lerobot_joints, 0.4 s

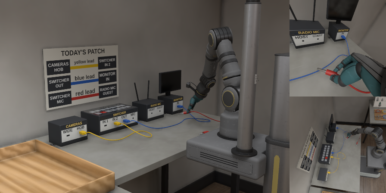R joints 15 22 -23 120 76 18 -37, 457 -215 81, 27 39 -88, 55 -81 -19, 2, tips 14 29 104, 14 49 105, 5 38 52. Torso joints 524. Base. Camera -601 1242 522, 67 -71 -20, -73 -69 0
{"j1.pos": 15.1, "j2.pos": 21.9, "j3.pos": -23.5, "j4.pos": 120.0, "j5.pos": 75.8, "j6.pos": 18.5, "j7.pos": -37.0, "grip.pos": 2, "thumb_x.pos": 13.7, "thumb_y.pos": 29.0, "thumb_z.pos": 103.8, "index_x.pos": 14.5, "index_y.pos": 49.3, "index_z.pos": 105.1, "middle_x.pos": 5.4, "middle_y.pos": 37.7, "middle_z.pos": 52.5, "t1.pos": 523.7, "forward.pos": 0.0, "left.pos": 0.0, "turn_left.pos": 0.0}

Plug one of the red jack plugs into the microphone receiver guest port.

{"j1.pos": 14.8, "j2.pos": 32.8, "j3.pos": -8.7, "j4.pos": 111.4, "j5.pos": 70.8, "j6.pos": -14.4, "j7.pos": -2.0, "grip.pos": 0, "thumb_x.pos": 16.5, "thumb_y.pos": 49.4, "thumb_z.pos": 94.7, "index_x.pos": 16.7, "index_y.pos": 29.4, "index_z.pos": 96.0, "middle_x.pos": 5.3, "middle_y.pos": 37.9, "middle_z.pos": 53.0, "t1.pos": 523.9, "forward.pos": 0.0, "left.pos": 0.0, "turn_left.pos": 0.0}
